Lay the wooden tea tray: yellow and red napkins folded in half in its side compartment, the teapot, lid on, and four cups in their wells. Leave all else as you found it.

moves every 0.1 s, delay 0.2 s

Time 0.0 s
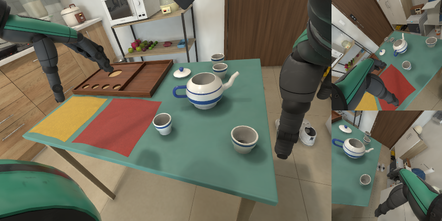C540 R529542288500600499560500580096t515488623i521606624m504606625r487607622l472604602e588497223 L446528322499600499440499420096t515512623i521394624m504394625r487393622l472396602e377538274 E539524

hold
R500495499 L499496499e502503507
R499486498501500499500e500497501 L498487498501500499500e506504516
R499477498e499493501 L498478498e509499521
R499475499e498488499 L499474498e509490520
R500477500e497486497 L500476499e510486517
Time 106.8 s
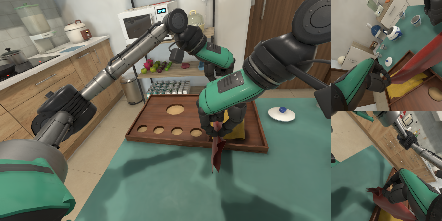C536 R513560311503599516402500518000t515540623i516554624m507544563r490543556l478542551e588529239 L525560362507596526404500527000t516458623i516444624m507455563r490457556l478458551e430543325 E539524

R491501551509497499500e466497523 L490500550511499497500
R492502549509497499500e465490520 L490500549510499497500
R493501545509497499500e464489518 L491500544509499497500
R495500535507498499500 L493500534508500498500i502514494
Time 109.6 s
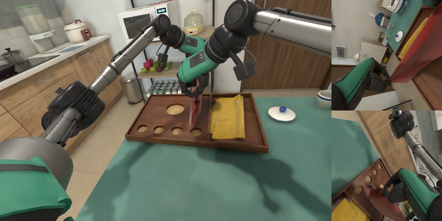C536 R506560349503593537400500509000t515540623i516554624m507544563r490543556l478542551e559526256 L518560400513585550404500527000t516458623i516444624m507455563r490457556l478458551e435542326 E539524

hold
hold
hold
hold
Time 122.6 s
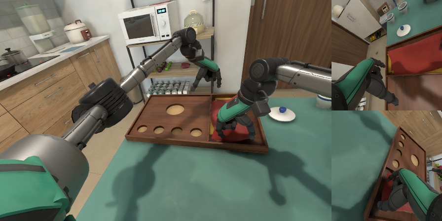C536 R535595335527596493413528541045t515506624i515588625m506543574r490540566l479539560e570535252 L523580394483598504404484478069t515511623i515397624m506456575r490460566l478461559e453543327 E539524

hold
R501503500
hold
hold
R498503503
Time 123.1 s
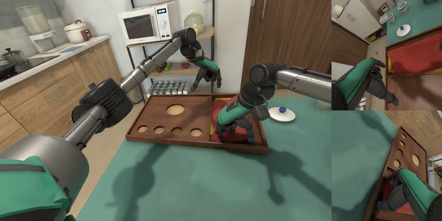C536 R534597335526596493413527541044t515506624i515586625m506543574r490540566l479539560e570537252 L523580394483598504404484478069t515511623i515397624m506456575r490460566l478461559e453543328 E539524

R495503507i501502500
R493503510
R493501511i500505500
R494496508i500506500
R496489505i500507500
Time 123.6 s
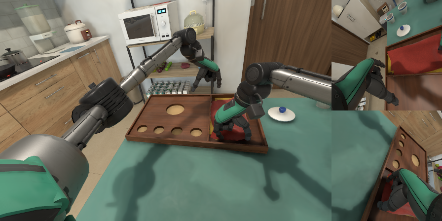C536 R533597337526596493413527541043t515506624i516583625m506543574r490540566l479539560e566537254 L523580394483598504404484478069t515511623i515397624m506456575r490460566l478461559e453543328 E539524

R498480503
R499474501i500499500
R500472499
R500473499
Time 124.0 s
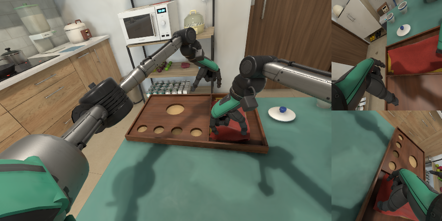C536 R531593340527596493413527541046t515506624i516590625m506543574r490540566l479539560e561536256 L523580393483598504404484478069t515511623i515397624m506456575r490460566l478461559e453543327 E539524

R500476500
R500480500
R500487500e498491500
hold
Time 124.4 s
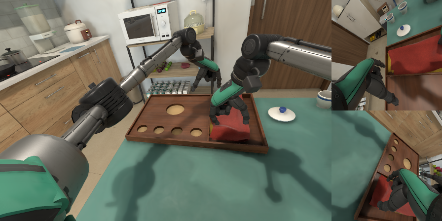C536 R531582340527596493413528541045t515506624i516588625m506543574r490540566l479539560e561531256 L523580394483598504404484478069t515511623i515396624m506456575r490460566l478461559e453543327 E539524

hold
hold
hold
hold
hold
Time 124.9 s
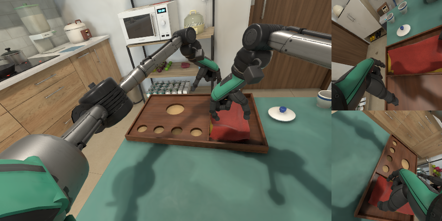C536 R531579340527596493413528541045t515506624i516588625m506543574r490540566l479539560e561528256 L523580393483598504404484478069t515511623i515397624m506456575r490460566l478461559e453543327 E539524

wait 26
R500493499502500501500 L500492499503500499500
R500486499505499503500 L500484498507501499500e486495501
R501478498508499504500 L500475497511501498500
R500475497509499505500 L499471496513502498500
R501478498508499504500 L499475497512501498500
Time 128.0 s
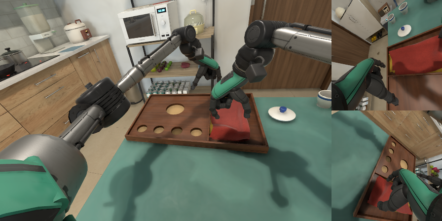C536 R531576340526597496412525542045t515506624i516588625m506543574r490540566l479539560e564527254 L523577393484598509404486478069t515511623i515396624m506456575r490460566l478461559e450542327 E539524

R501483499506499503500 L499482498508501499500
R500491500503499502500 L500491500504501500500
hold
R500500500 L500499500500500500500
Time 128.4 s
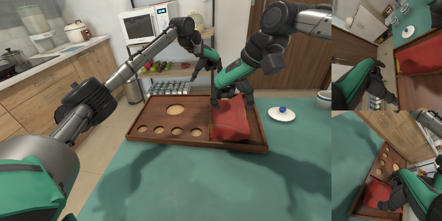C536 R531567340520598507411515542045t515506624i516588625m506543574r490540566l479539560e571525251 L523568393486596525403492477069t515511623i515397624m506456575r490460566l478461559e443541328 E539524

hold
hold
hold
hold
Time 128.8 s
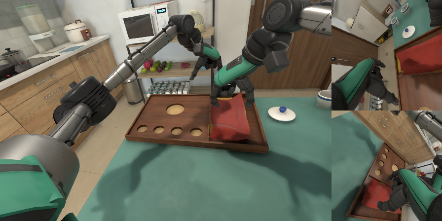C536 R531567340519598508410514542045t515506624i516588625m506543574r490540566l479539560e572525250 L523567393486596526403492478069t515511623i515397624m506456575r490460566l478461559e443540327 E539524

R500502500 L500503500
R500510500e502526504 L501511500e504519501
R501521500499500501500e503550508 L501521501e507537503
R502531501e503561510 L501530502499500501500e508547505
R502529502e502556510 L500529503e506545505
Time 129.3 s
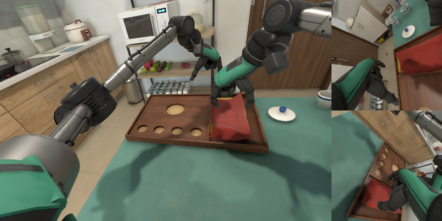C536 R531567340519598509410514542045t515506624i516588625m506543574r490540566l479539560e572528251 L523567393486596526403492478069t515511623i515397624m506456575r490460566l478461559e444542328 E539524

R500522500e502547509 L499522500e505540505
R499517499e501541509 L499516499e504536505
R498516498500500499500e500540510 L499514498e505536506
R499513499e499540511 L499511499500499500500e507536507
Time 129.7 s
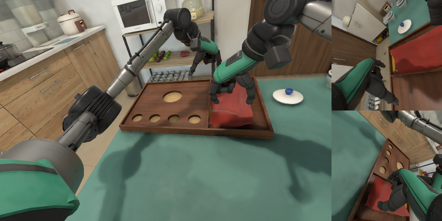C539 R526567335518598507410513541045t515506624i516588625m506543574r490540566l479539560e569540250 L518568389485596525403491477069t515511623i515397624m506456575r490460566l478461559e441549323 E539524

R499503499501500499500e496529509 L499502500501499499500e507526505
Re495513505 L499495499e505511502
hold
hold
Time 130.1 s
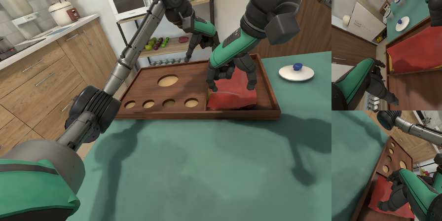C541 R521559330518598508409514540045t515506624i516588625m506543574r490540566l479539560e565543249 L512560384485596525403492475069t515511623i515397624m506456575r490460566l479461559e439550320 E539524

hold
R501502501
B500500501
B500500509
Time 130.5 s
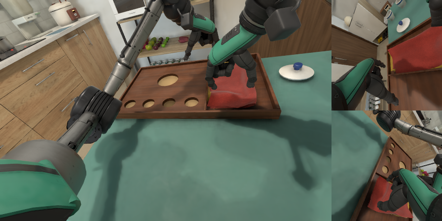C541 R521558330519598509410514540045t515506624i516588625m506543574r490540566l479539560e565543250 L512558384486596526403492475069t515511623i515397624m506456575r490460566l478461559e440550321 E539524

B500499521
B500498534
B499497546
B499496557
